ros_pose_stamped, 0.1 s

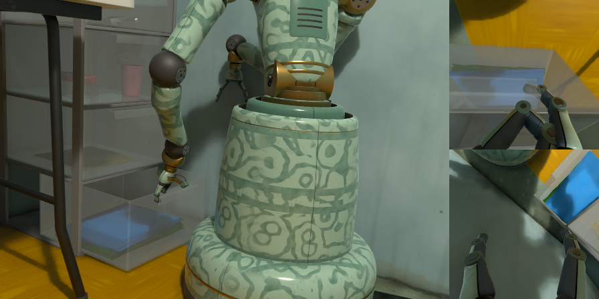R 407 63 468, 0 0 -100, 0 100 0, 83, tips 0 -50 96, 0 49 97. L 202 294 194, 15 20 -97, -71 70 4, 0, tips 0 4 91, 0 7 32. Camera -1074 412 627, 95 -22 -21, -21 -98 8
right_pose: {position: {x: 0.4069, y: 0.0631, z: 0.4679}, orientation: {x: 0.000, y: -1.000, z: 0.001, w: 0.001}}
right_gripper: {position: 0.0832}
right_thumb: {thumb_x: 0.0000, thumb_y: -0.0495, thumb_z: 0.0965}
right_index: {index_x: 0.0000, index_y: 0.0490, index_z: 0.0969}
left_pose: {position: {x: 0.2020, y: 0.2941, z: 0.1936}, orientation: {x: -0.380, y: 0.916, z: 0.065, w: 0.107}}
left_gripper: {position: 0.0000}
left_thumb: {thumb_x: 0.0000, thumb_y: 0.0042, thumb_z: 0.0907}
left_index: {index_x: 0.0000, index_y: 0.0072, index_z: 0.0324}

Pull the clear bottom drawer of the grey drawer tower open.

right_pose: {position: {x: 0.4069, y: 0.0630, z: 0.4679}, orientation: {x: 0.000, y: -1.000, z: 0.001, w: 0.001}}
left_pose: {position: {x: 0.1705, y: 0.2607, z: 0.1936}, orientation: {x: -0.382, y: 0.922, z: 0.041, w: 0.050}}
left_thumb: {thumb_x: 0.0000, thumb_y: -0.0054, thumb_z: 0.0870}
left_index: {index_x: 0.0000, index_y: -0.0033, index_z: 0.0186}
